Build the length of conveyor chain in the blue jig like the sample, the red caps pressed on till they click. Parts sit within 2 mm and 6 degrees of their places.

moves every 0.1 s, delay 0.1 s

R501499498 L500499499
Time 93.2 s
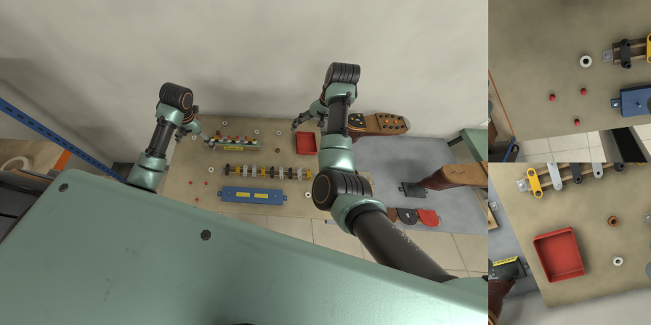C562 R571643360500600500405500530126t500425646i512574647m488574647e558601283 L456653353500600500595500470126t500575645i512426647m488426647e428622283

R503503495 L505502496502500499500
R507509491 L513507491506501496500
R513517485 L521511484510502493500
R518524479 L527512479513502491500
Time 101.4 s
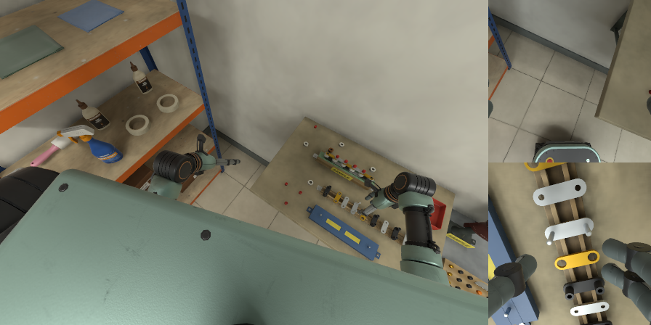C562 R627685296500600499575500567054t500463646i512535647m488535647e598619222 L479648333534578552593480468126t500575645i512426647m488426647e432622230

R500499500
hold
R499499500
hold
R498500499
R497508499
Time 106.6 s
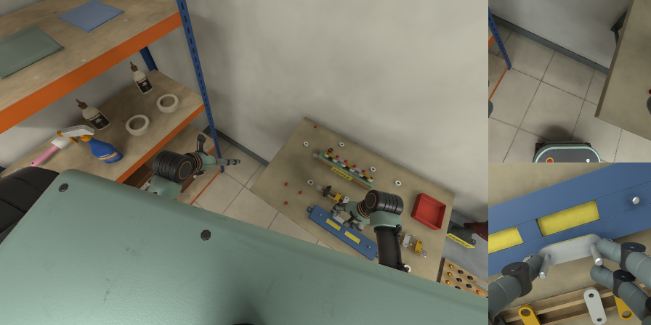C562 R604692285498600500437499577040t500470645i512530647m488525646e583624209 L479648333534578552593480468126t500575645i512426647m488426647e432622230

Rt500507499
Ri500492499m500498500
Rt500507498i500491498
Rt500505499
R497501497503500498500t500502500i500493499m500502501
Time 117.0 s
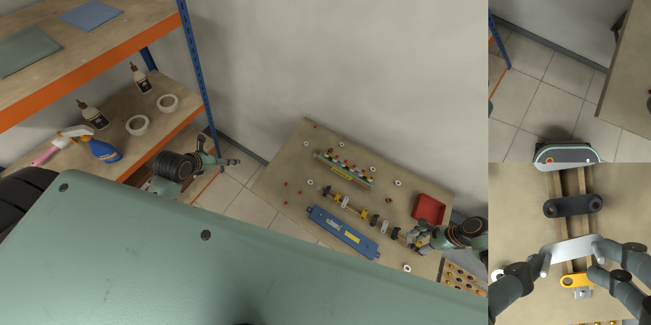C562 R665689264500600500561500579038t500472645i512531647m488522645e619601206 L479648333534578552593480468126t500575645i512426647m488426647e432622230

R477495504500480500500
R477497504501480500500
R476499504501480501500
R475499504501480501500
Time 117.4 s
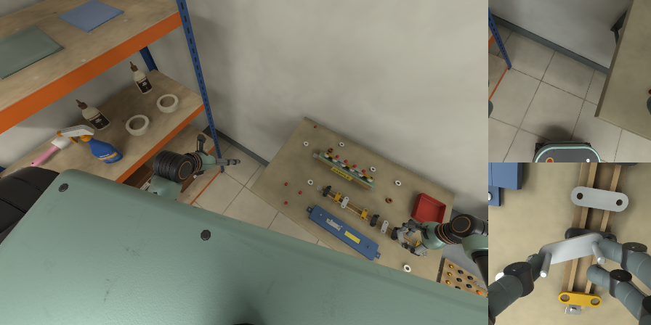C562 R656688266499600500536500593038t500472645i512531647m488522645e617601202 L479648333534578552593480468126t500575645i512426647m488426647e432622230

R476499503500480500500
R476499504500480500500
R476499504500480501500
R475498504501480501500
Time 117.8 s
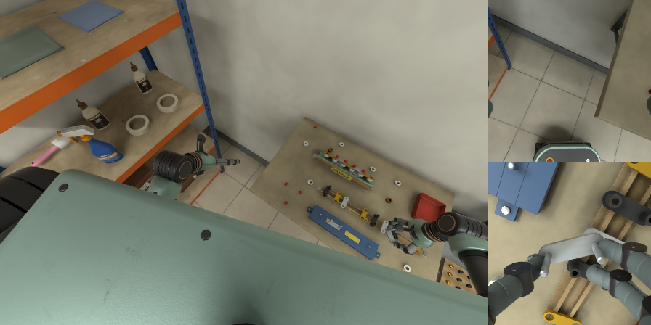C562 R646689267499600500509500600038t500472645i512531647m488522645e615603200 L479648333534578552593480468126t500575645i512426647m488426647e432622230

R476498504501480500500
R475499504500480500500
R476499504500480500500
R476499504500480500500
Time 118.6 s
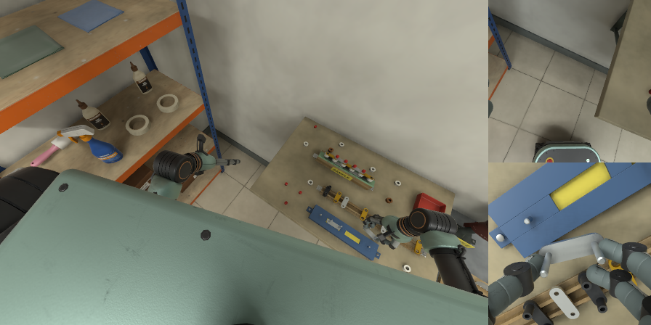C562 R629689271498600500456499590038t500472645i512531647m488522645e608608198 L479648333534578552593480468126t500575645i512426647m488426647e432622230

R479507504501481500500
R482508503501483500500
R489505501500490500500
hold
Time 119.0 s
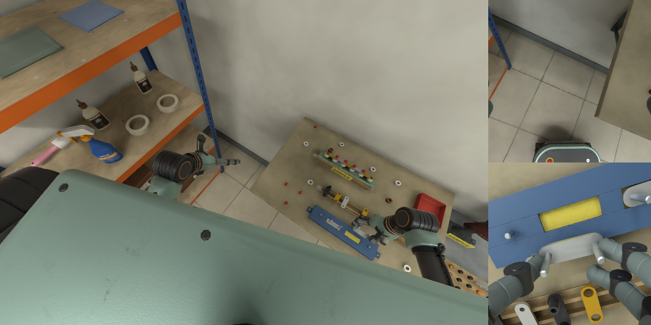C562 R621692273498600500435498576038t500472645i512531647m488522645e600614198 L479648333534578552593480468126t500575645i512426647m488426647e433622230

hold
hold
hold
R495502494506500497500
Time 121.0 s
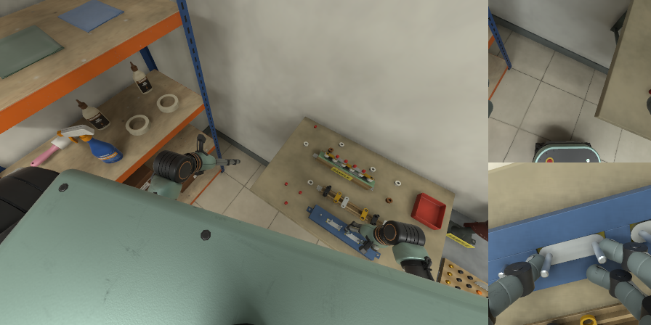C562 R616698268499600503435497576037t500472645i512532647m488522645e596615194 L479648333534578552593480468126t500575645i512426647m488426647e432622230

R499499501497500501500
R499499499
hold
hold
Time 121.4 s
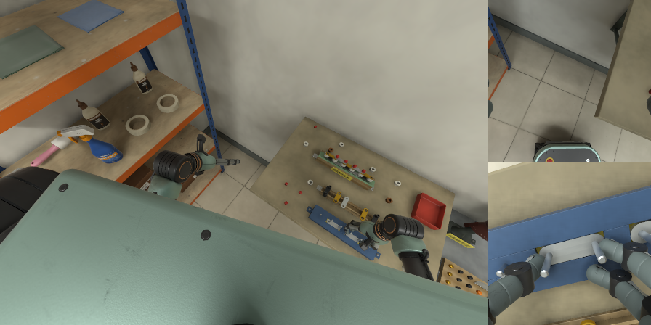C562 R616698268498600500435499576037t500472645i512532647m488522645e595616196 L479648333534578552593480468126t500575645i512426647m488426647e432622230

hold
R500499500
R500500500
hold
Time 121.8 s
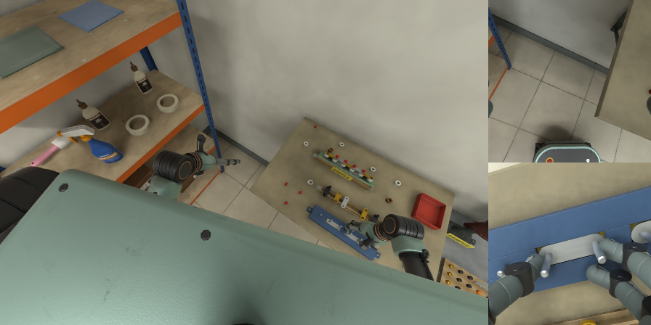C562 R617698269498600500435499576037t500472645i512532647m488522645e595616196 L479648333534578552593480468126t500575645i512426647m488426647e432622230

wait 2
Rt500503499i500495499
Rt500499500i500499500
Rt500498500i500502500m500502500
Rt500497500i500503500m500503500
Rt500497500i500504500m500505500
Rt500494500i500506500m500511501
Ri500503500m500510501
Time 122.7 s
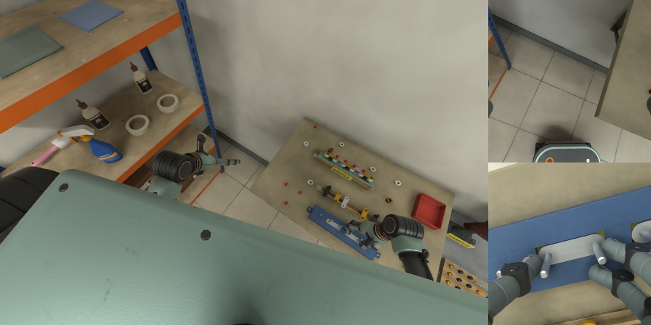C562 R617699269498600500435499576043t500469645i512534647m488524645e595616196 L479648333534578552593480468126t500575645i512426647m488426647e432622230

Rt500496500i500499500m500508501
Ri500498500
Rm500502500
R500496500
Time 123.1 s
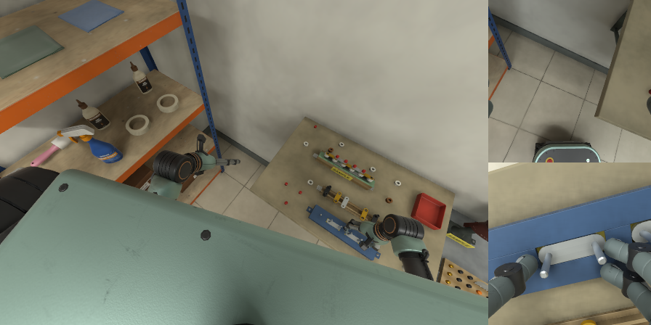C562 R617699269498600500435499576054t500464645i512536647m488534647e595616196 L479648333534578552593480468126t500575645i512426647m488426647e432622230

R500490500m500501500
R499483499
R499479499
R498479503500504500500t500496500i500503500m500504500
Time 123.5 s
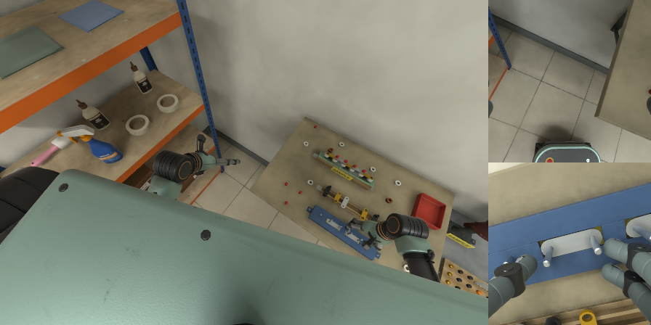C562 R617694269498600500435499576054t500464645i512536647m488535647e597614195 L479648333534578552593480468126t500575645i512426647m488426647e432622230

R496482511500512500500
R493488517500517500500
R491492521500519500500
R491495522500520500500
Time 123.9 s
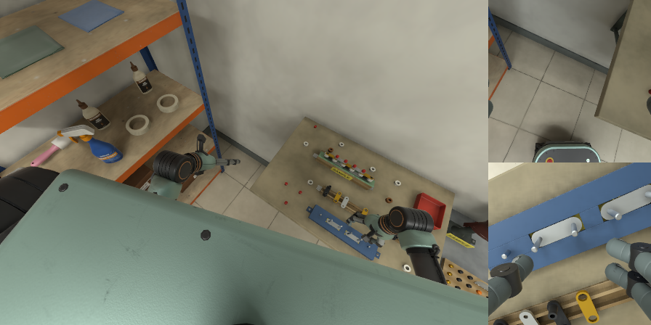C562 R615688275498600501451499587061t500460645i512538647m488538647e597615198 L479648333534578552593480468126t500575645i512426647m488426647e432622230

R491497521500520500500
R492498521500520500500
R492499521499520500500
R492499521499520499500
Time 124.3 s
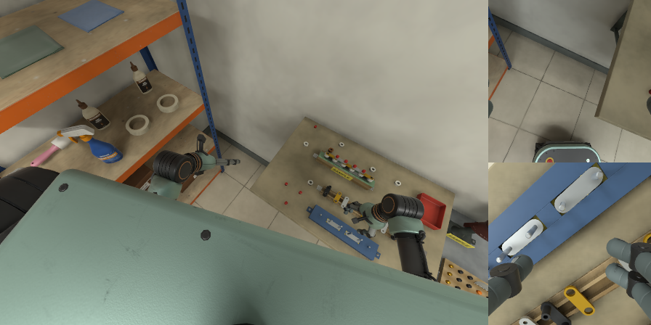C562 R612687284498600501478499598061t500460645i512539647m488539646e592621207 L479648333534578552593480468126t500575645i512426647m488426647e433622230

R491499522500520499500
R491499522500519499500
R491500521500519500500
R492501521500520500500
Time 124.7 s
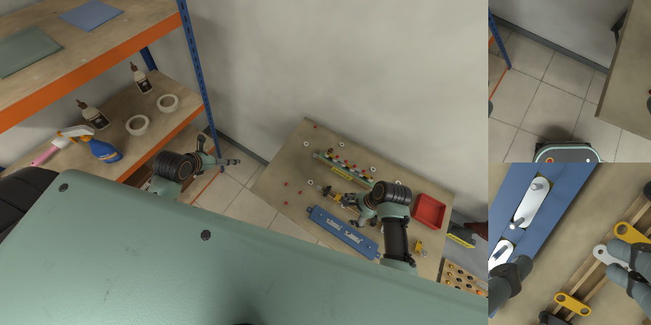C562 R608687293499600500506500600061t500460645i512539647m488539646e585625217 L479648333534578552593480469126t500575645i512426647m488426647e433622230

R492502521500520500500
R492503521500519500500
R491504520500519499500
R492504520500520499500
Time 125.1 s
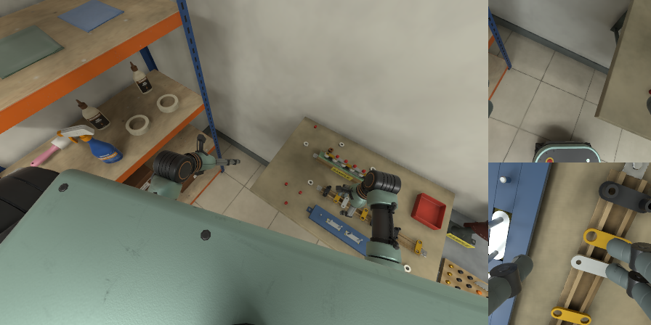C562 R605689302499600500533500594061t500460645i512539647m488539646e580626226 L479648333534578552593480469126t500575645i512426647m488426647e432622230

R492503521500520500500
R492503521500520500500
R492504521500519500500
R492504520500519499500
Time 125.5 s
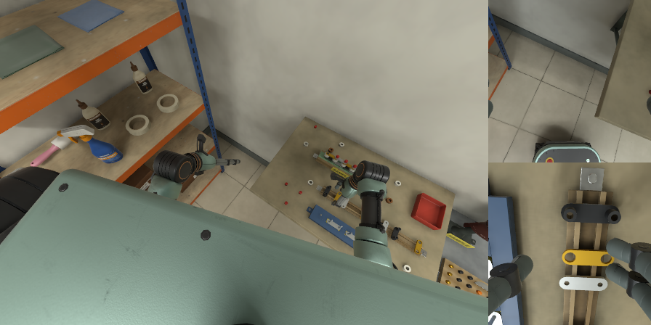C562 R602691311499600500559501581061t500460645i512539647m488539646e577626236 L479648333534578552593480469126t500575645i512426647m488426647e433622230

R493504518500518499500
R494503513500513500500
R497501506500506500500
hold
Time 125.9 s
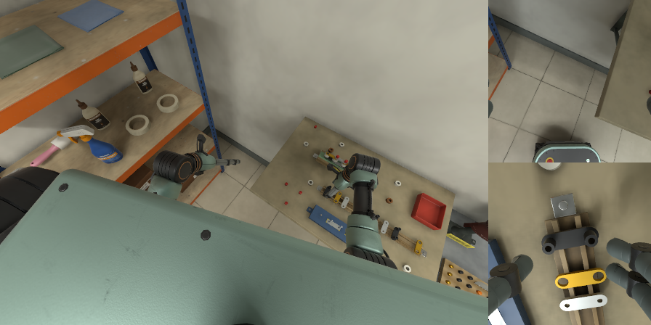C562 R600692316500600499573501569061t500460645i512539647m488539646e575625242 L479648333534578552593480469126t500575645i512426647m488426647e433622230

R500499499501500500500
hold
R500499498
hold
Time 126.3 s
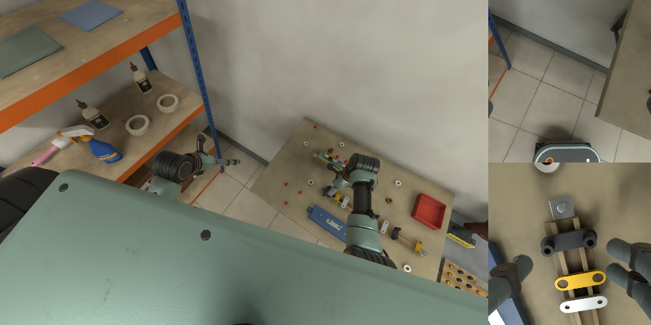C562 R600692316500600500573500569061t500460645i512539647m488539646e574625242 L479648333534578552593480468126t500575645i512426647m488426647e432622230

R499503498
R499511498
R499516498500501500500
R500515498
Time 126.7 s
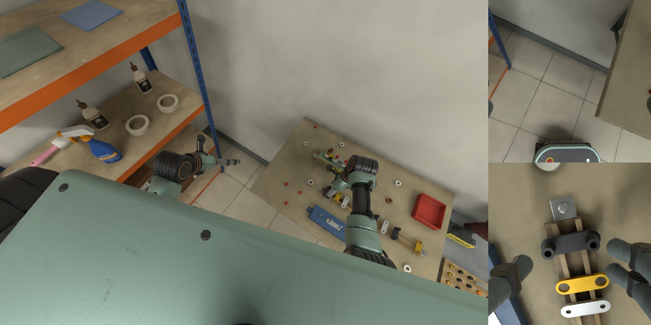C562 R600696316500600500573500568061t500460645i512539647m488539646e574625242 L479648333534578552593480468126t500575645i512426647m488426647e433622230

R500510499
hold
hold
R499499499
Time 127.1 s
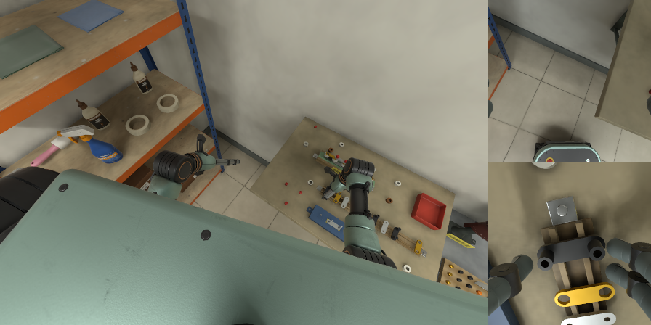C562 R600699316500600500573500568061t500460645i512539647m488539646e574625242 L479648333534578552593480468126t500575645i512426647m488426647e432622230

Rt500508500i500492500m500492500
Rt500512500i500488500m500488500
Rt500512500i500488500m500488500
Rt500502500i500498500m500499500
Rt500504498i500495498m500501499
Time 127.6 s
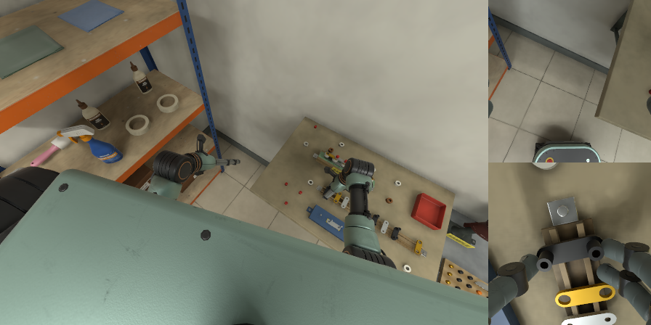C562 R600699316500600500573500568046t500467646i512534648m488528647e574625242 L479648333534578552593480468126t500575645i512426647m488426647e433622230

Ri500494498m500501499
Rt500508498i500491498m500496499
Rt500507499
hold
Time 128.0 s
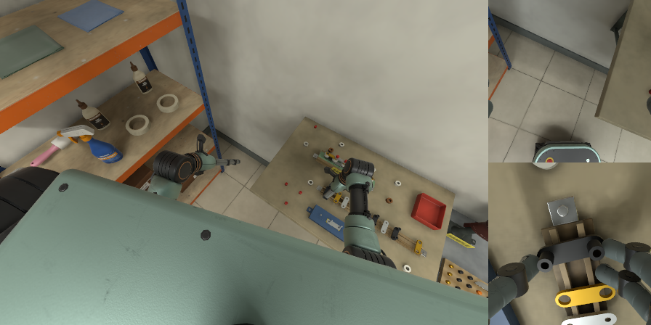C562 R600699316500600500573500568046t500468645i512534647m488528646e574625242 L479648333534578552593480468126t500575645i512426647m488426647e432622230

Rm500499500
hold
R500497499
R500492499
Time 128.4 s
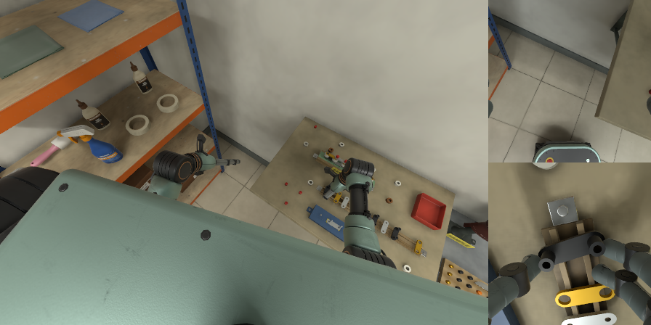C562 R600699316500600500573500568044t500469645i512533647m488526646e574625242 L479648333535578552593480468126t500575645i512426647m488426647e432622230

R500490497500496500500
R498490493500488500500
R497491489500482500500
R497491488500481500500
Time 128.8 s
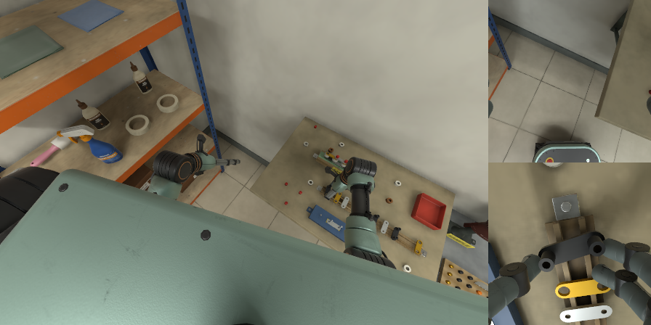C562 R600696314500600500566500575044t500469645i512533647m488526646e574626239 L479648333534578552593480468126t500575645i512426647m488426647e432622230

R498491488500481500500
R498491489501481500500
R498491489500481500500
R498491488500481500500
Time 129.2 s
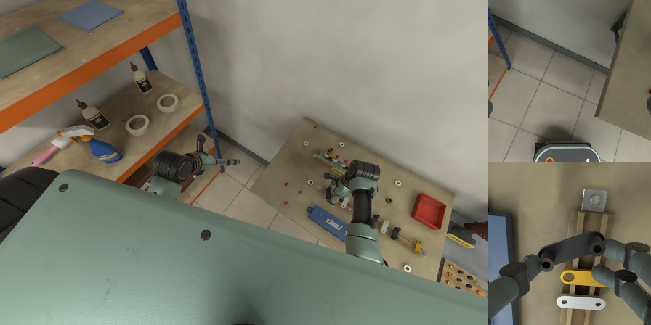C562 R599693310500600500546500589044t500469645i512533647m488526646e573627235 L479648333535578552593480468126t500575645i512426647m488426647e433622230

R498491488500481500500
R497491488500481500500
R497491489500481500500
R497492489500481501500
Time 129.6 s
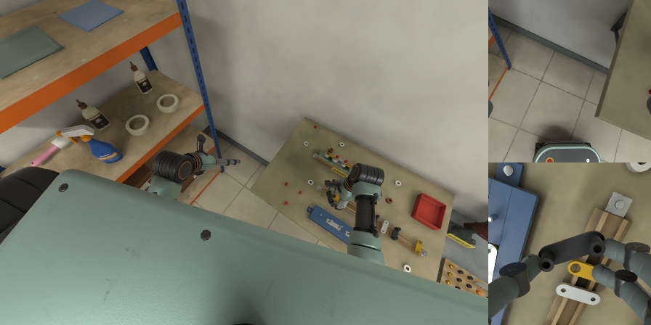C562 R598689305500600500517500599044t500469645i512533647m488526646e573627229 L479648333534578552593480468126t500575645i512426647m488426647e432622230

R498492488500481501500
R498492488500481500500
R498493487500481500500
R497495486500481500500
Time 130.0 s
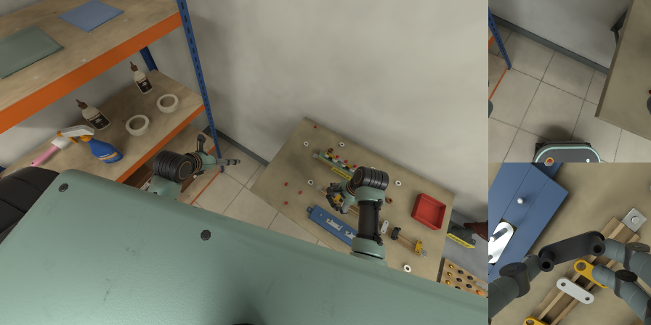C562 R597686301499600500490500599044t500469645i512533647m488526646e574628224 L479648333534578552593480468126t500575645i512426647m488426647e432622230

R497498487500481500500
R497500487500481500500
R497502487501481500500
R497505487501482500500
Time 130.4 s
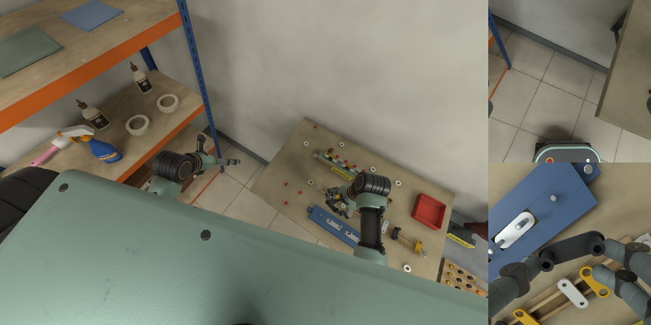C562 R596685297499600500466500594044t500469645i512533647m488526646e574628220 L479648333534578552593480468126t500575645i512426647m488426647e433622230

R497506488500481500500
R498506488500481500500
R498504491500486500500
R499502494500493500500
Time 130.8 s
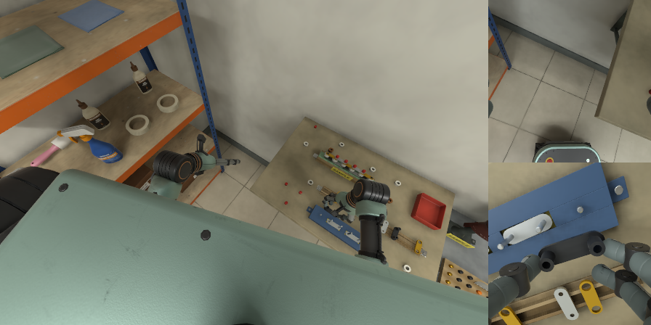C562 R595688291499600500440499580044t500469645i512533647m488526646e573627214 L479648333534578552593480468126t500575645i512426647m488426647e433622230

hold
hold
R499499500
R496499497500502501500
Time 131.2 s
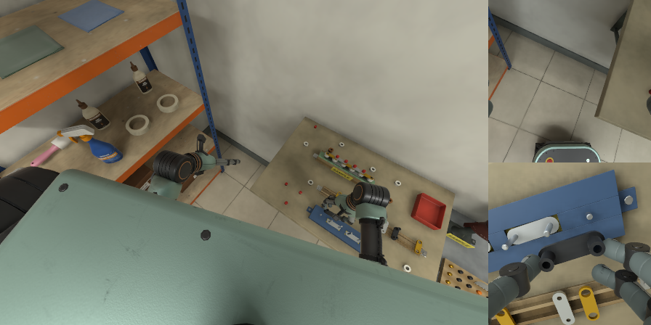C562 R595689291499600500437499578044t500469645i512533647m488526646e573627214 L479648333534578552593480468126t500575645i512426647m488426647e433622230

R491499491499504502500
R490500489499505501500
R493502493
R498503498500501500500
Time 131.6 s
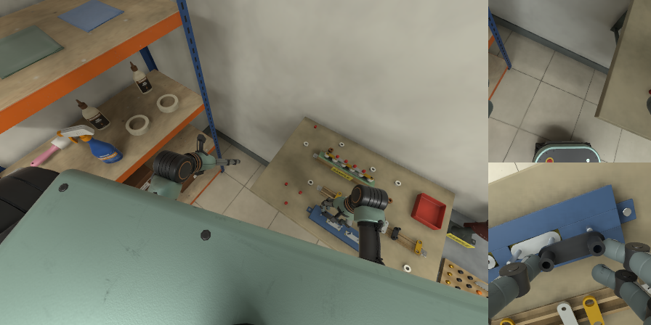C562 R592689288498600500441499581044t500469645i512533647m488526646e572627212 L479648333534578552593480468126t500575645i512426647m488426647e432622230

R500505499
R500507499
R500511499
R499512499
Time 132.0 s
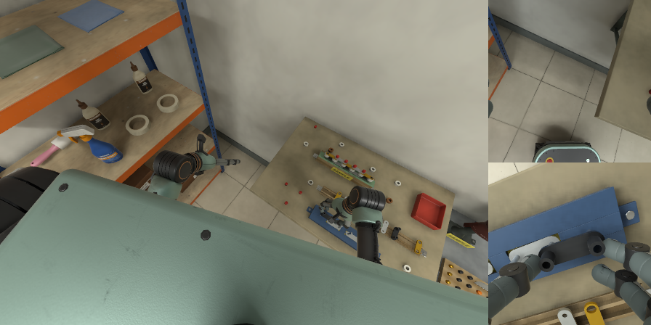C562 R592692288497600499442499581044t500469645i512533647m488526646e571627212 L479648333534578552593480468126t500575645i512426647m488426647e432622230

R499509500
R499507500
R500507499
R500507499
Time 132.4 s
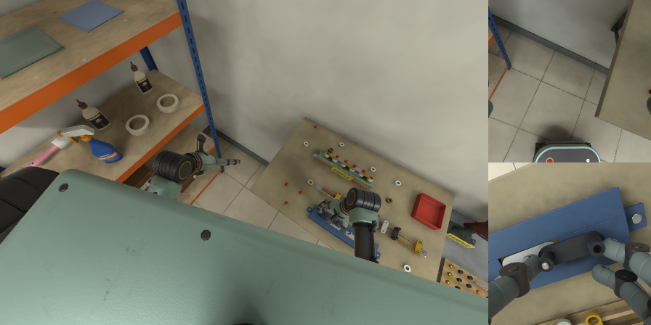C562 R592696288497600499442499581044t500469645i512533647m488526646e570628213 L479648333535578552593480468126t500575645i512426647m488426647e433622230

R500505499
R500503500
hold
hold
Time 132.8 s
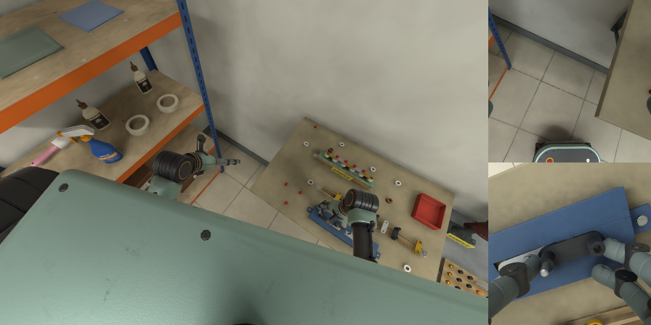C562 R592698288497600499442499581044t500469645i512533647m488526646e570628213 L479648333534578552593480468126t500575645i512426647m488426647e433622230

hold
Rt500503500i500495500
Rt500501500i500499500
Rt500498500i500502500m500502500
Rt500497500i500503500m500503500
Rt500496500i500504500m500505500
Rt500495500i500505500m500509500
Ri500502500m500508501
Rt500497500m500506501
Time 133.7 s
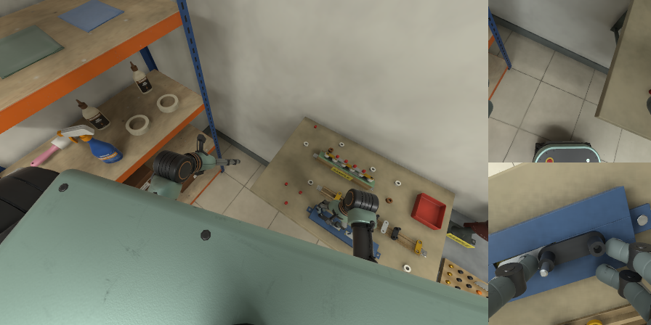C562 R592698288497600499442499581053t500464645i512538647m488531646e570628213 L479648333534578552593480468126t500575645i512426647m488426647e433622230

Rm500504501
Rm500502500
R499496499
R499490499
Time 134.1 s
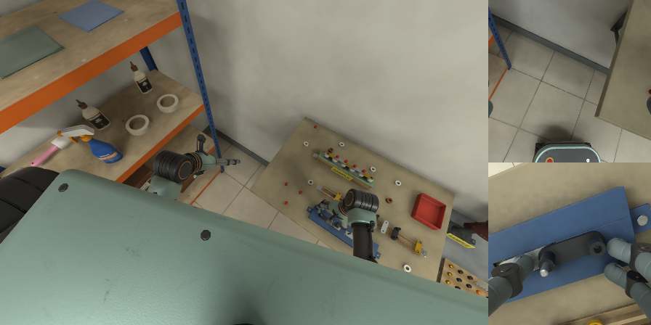C562 R592698288497600499442499581059t500462645i512539647m488538647e570628213 L479648333534578552593480468126t500575645i512426647m488426647e433622230

R500484499
R500479499
R504479499500504500500t500498500m500501500
R512483498500511500500
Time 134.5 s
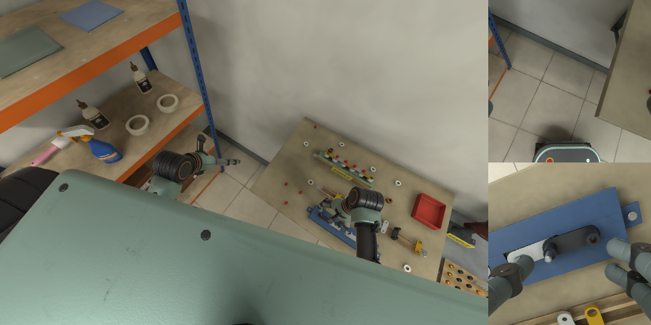C562 R592691288497600500443499582060t500461645i512539647m488538646e572627212 L479648333535578552593480468126t500575645i512426647m488426647e433622230

R519488498500516500500
R522492498500518500500
R524495498500519500500
R524497497499519500500
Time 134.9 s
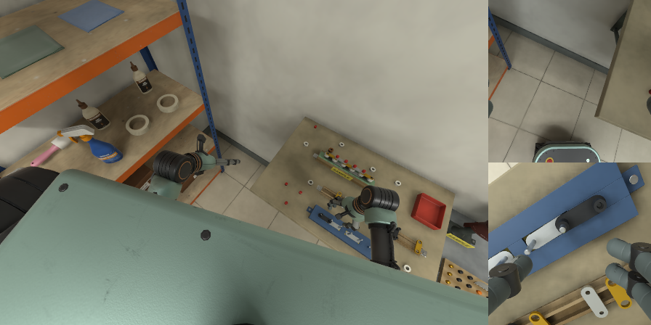C562 R601687287498600500465499594062t500460645i512539647m488538646e581625210 L479648333535578552593480468126t500575645i512426647m488426647e432622230

R524498497499519500500
R523499498500519499500
R523500498500519499500
R524499497500519499500
